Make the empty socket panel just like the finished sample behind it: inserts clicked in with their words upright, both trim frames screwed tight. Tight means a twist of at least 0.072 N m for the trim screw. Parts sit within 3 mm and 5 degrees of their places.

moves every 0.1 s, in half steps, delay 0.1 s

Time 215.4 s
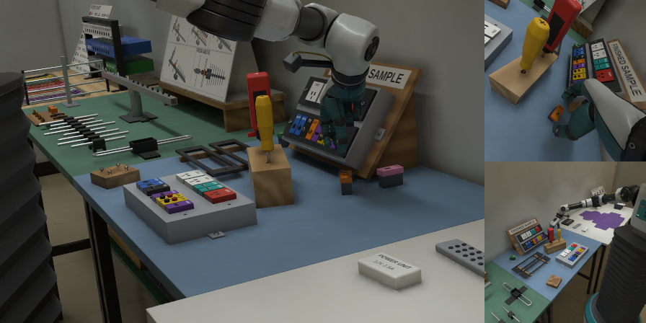C515 R539590613498600500497500600056t515511624i524582625m506583625r490540566l478539559e495518529

R511538522501530497500
R500550512501514497500
R496546505
R495530503
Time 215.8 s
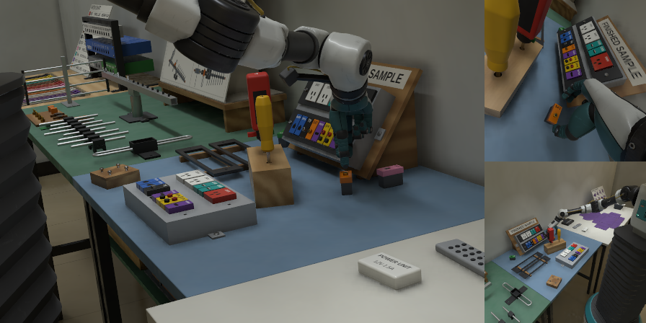C515 R541599616499600500511500599056t515511624i524582625m506583625r490540566l478539559e490527534

hold
hold
hold
hold
hold
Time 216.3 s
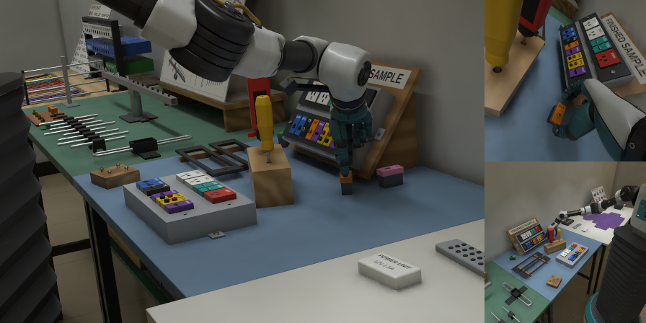C515 R541601616500600500511500599056t515511624i524582625m506583625r490540566l478539559e489528535

hold
R496494498
hold
hold
R497496499
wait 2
